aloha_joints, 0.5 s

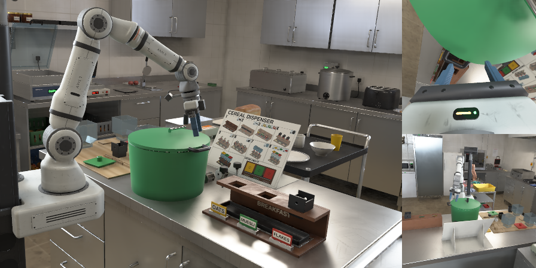R joints 10 11 110 -11 49 42, 536 -115 270, 16 -18 -97, 71 71 -1, 75. Torso joints 589. Base. Camera -387 -1312 641, 60 76 -25, 79 -61 5
[0.172, 0.187, 1.925, -0.195, 0.851, 0.728, 0.68, 0.589, 0.000, 0.000, 0.000]

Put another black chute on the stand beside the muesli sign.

[-0.017, 0.116, 1.980, -0.171, 0.879, 0.765, 0.68, 0.589, 0.000, 0.000, 0.000]
